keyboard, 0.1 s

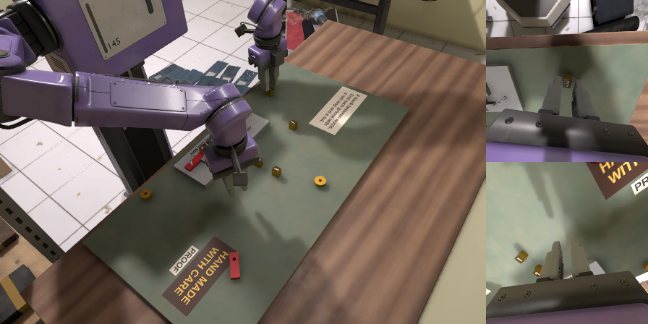R -63 613 458, 1 100 0, -91 1 -41, 18. L 21 632 820, 0 100 0, 78 0 63, 22. Camera 687, -6 76 65, 100 8 0

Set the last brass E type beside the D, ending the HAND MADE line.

R> a1 f2 s29 e4
